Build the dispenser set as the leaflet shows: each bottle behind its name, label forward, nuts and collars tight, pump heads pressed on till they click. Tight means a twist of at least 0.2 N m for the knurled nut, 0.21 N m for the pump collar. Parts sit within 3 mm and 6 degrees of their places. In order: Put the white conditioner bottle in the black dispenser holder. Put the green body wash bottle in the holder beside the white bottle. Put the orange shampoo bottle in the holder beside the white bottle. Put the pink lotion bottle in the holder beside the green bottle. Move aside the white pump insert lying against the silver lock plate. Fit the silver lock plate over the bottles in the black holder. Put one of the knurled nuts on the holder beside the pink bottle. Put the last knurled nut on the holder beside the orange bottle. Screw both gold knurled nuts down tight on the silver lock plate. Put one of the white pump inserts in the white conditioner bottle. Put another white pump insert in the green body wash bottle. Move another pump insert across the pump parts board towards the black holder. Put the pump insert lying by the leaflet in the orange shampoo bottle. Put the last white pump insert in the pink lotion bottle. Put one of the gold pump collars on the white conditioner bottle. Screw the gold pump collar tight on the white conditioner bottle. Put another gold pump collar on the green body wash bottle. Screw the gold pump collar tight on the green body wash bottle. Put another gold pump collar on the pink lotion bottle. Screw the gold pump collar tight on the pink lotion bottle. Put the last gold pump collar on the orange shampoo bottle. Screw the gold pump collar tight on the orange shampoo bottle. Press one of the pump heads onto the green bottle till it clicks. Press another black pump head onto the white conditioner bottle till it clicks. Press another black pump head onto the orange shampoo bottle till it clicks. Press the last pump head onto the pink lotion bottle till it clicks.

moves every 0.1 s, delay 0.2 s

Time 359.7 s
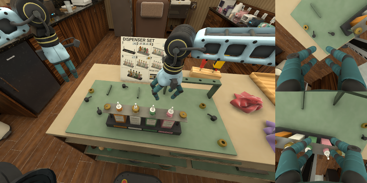C548 R536591325500600506597499523048t518468631i519532631m481532631r481468631e597529276 L426576338500600499567500426023t519519631i519480631m481480631r481520631e384540277

R566530516500468501500e529524482
R565533516500469501500
R563536516500470501500
R563538516501470500500
R561539516501471501500
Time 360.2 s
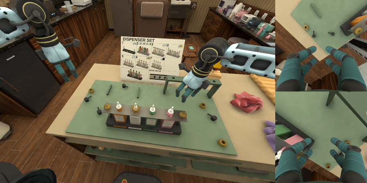C548 R561602332496600504579501561048t518468631i519532631m481532631r481468631e610540268 L426576338500600500567500426023t519519631i519480631m481480631r481520631e384540277

R558537515501472501500
R553534513501475501500
R543528511502479500500
R532521508502484500500
R519512505
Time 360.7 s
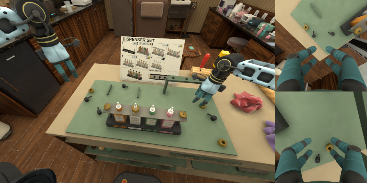C548 R586618338492600502548502587048t518468631i519532631m481532631r481468631e614549265 L426576338500600500567500426023t519519631i519480631m481480631r481520631e384540277

R508505502501496500500
R502501500
hold
hold
hold
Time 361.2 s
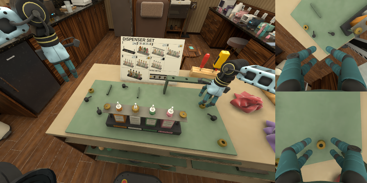C548 R592623340492600503538501592048t518468631i519532631m481532631r481468631e614551266 L426576338500600499567500426023t519519631i519480631m481480631r481520631e384540277

hold
R499499499
R499498500
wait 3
R499512498501499500500
R498524498e497506505
R497530498
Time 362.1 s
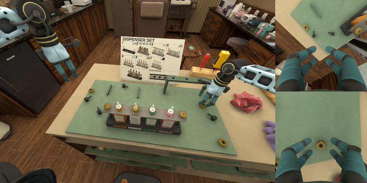C548 R592622341492600503539501592048t518468631i519532631m481532631r481468631e614551266 L426576338500600499567500426023t519519631i519480631m481480631r481520631e384540277

R498527499
R499517499
hold
R500502498
hold
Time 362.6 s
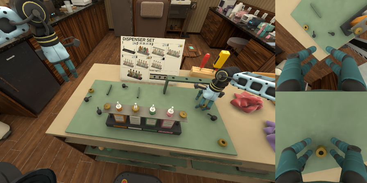C548 R591633340492600503538500593048t518468631i519532631m481532631r481468631e613554267 L426576338500600499567500426023t519519631i519480631m481480631r481520631e384540277

hold
hold
R500499499500499500500t500512500i500488500m500488500r500512500
hold
Rt500512500i500488500m500488500r500512500
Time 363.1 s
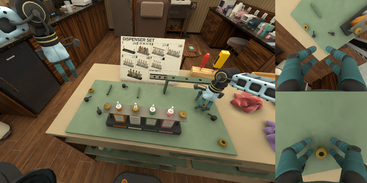C548 R591633340492600503537500593043t518471631i519530631m481530631r481470631e613554267 L426576338500600499567500426023t519519631i519480631m481480631r481520631e384540277

Rt500502500i500496499m500496499r500503499
Rt500505498i500490496m500489496r500511496
R500500499t500510495i500482492m500479491r500520492
Rt500514494i500477490m500473489r500527489
Ri500484493m500474489r500526489
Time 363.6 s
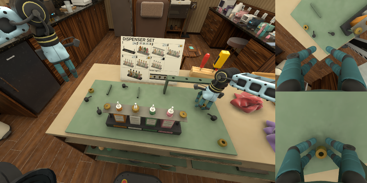C548 R591633340492600503537500593011t518485629i519513628m481521631r481478631e613554267 L426576338500600499567500426023t519519631i519480631m481480631r481520631e384540277

Rt500505498i500493496
Rt500503499i500495498
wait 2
R498487498i500495497
R494474497500498500500
R483460492500492499500
R472453487500487499500
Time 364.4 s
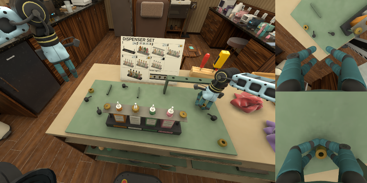C548 R591631340492600503537500593000t518491626i519503624m481521630r481478630e613553267 L426576338500600499567500426023t519519631i519480631m481480631r481520631e384540277

R462449483500482499500
R457448481500480499500e497477499
R454448480499478500500
R453448479499477500500
R451451479499477500500
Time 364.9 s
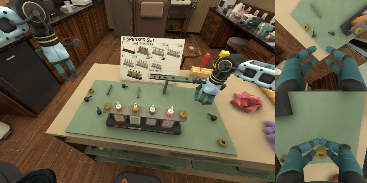C548 R577611335493600503516498599000t518491626i519503624m481521630r481478630e614544264 L426576338500600499567500426023t519519631i519480631m481480631r481520631e384540277

R449454478499475500500
R445460476499474500500
R442466474499472500500
R439474473499471500500e476483519
R437481472499470500500e472483521
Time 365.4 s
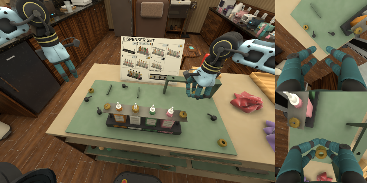C548 R556592326493600500481499598000t518491626i519503624m481521630r481478630e609537268 L426576338499600499567500426023t519519631i519480631m481480631r481520631e384540277

R435489471499469501500
R434495471498469501500
R437501472498470502500
R443504475499472502500
R454505479499477502500
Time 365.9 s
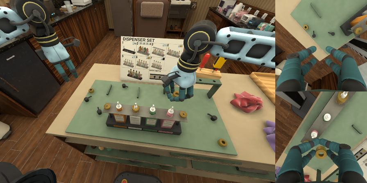C548 R529585315495600496440500580000t518491626i519503624m481521630r481478630e596531278 L426576338499600499567500426023t519519631i519480631m481480631r481520631e384540277

R465505483499483502500e476498513
R479503489499490502500e485499508
hold
hold
hold
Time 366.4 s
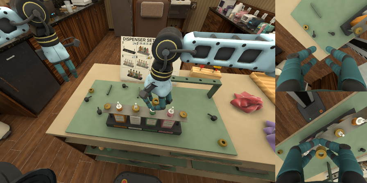C548 R513587307495600493421500561000t518491626i519503624m481521630r481478630e587531283 L426576338500600499567500426023t519519631i519480631m481480631r481520631e385540277

hold
hold
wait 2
R502500498
hold
hold
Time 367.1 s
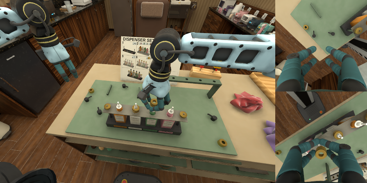C548 R512588307494600493421500561000t518491626i519503624m481521630r481478630e587531283 L426576338500600499567500426023t519519631i519480631m481480631r481520631e385540277

hold
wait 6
R501501499
R500503499501500499500
R500507498
R500510498
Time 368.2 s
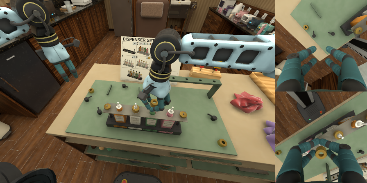C548 R513588307495600493421500561000t518491626i519503624m481521630r481478630e587531283 L426576338500600499567500426023t519519631i519480631m481480631r481520631e385540277

R500515498
R501518499
R501518499
R501514498
hold
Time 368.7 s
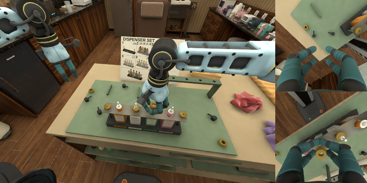C548 R512594307495600493421500561000t518491626i519503624m481521630r481478630e587534284 L426576338500600499567500426023t519519631i519480631m481480631r481520631e385540277

R501503499
hold
R501500499
hold
hold
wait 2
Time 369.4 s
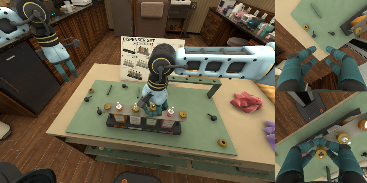C548 R512596307495600494421500561000t518491626i519503624m481521630r481478630e587535285 L426576338500600499567500426023t519519631i519480631m481480631r481520631e385540277

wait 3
R500500498499500501500
hold
R500501499
R501502499
R501503499
R501503498
R501503499
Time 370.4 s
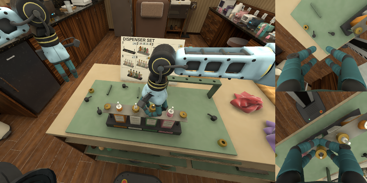C548 R512597307494600493421500561000t518491626i519503624m481521630r481478630e587535285 L426576338500600499567500426023t519519631i519480631m481480631r481520631e385540277

R501503499
R501503499
hold
R501502499
R501502499
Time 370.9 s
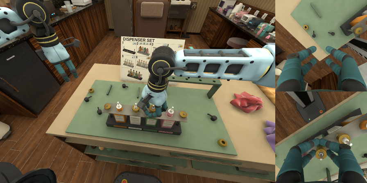C548 R512598307495600493421500561000t518491626i519503624m481521630r481479630e587536285 L426576338500600500567500426023t519519631i519480631m481480631r481520631e385540277

hold
hold
hold
hold
R502498500498501502500
R502497501495503504500
